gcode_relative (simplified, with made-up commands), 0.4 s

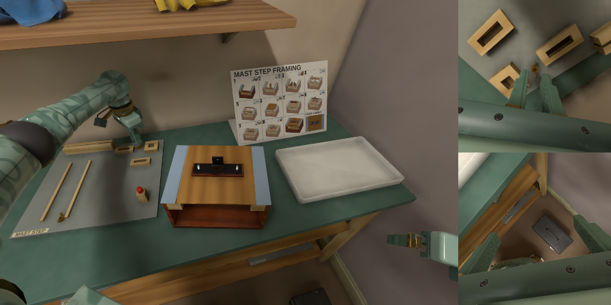R 442 -311 103, 42 1 -91, 0 -100 -1, 110. L 560 531 55, 0 1 -100, 36 93 0, 19. Base. Head 20 46. Camera 165 28 549, 65 24 -72, 34 -94 0

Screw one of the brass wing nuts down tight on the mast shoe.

T2 G91 G1 X0.6 Y0.4 Z-8.3 A0.1 B-0.2 C0.0 S19.0
